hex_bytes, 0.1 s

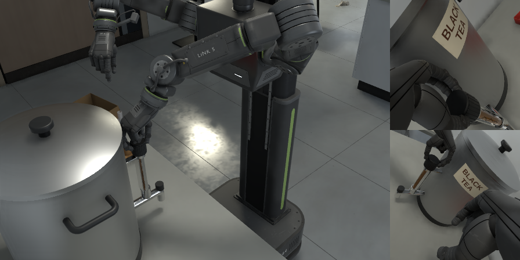R -259 533 1010, 0 100 -1, -12 -1 -99, 22, tips 13 15 105, 13 63 105, 5 37 62, -8 34 56, -18 33 50. L -168 607 786, 1 100 1, 88 -2 47, 30, tips 10 -18 104, 20 -60 105, 5 -61 105, -8 -35 48, -18 -34 44. Base. Camera 875, -3 59 81, 100 4 0

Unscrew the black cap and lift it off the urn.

8068017FE800800800BA6800800800800800800800800800800800800800800800800800800809811570D198137F78048008008008008008008008008007FC7F47F3800800800
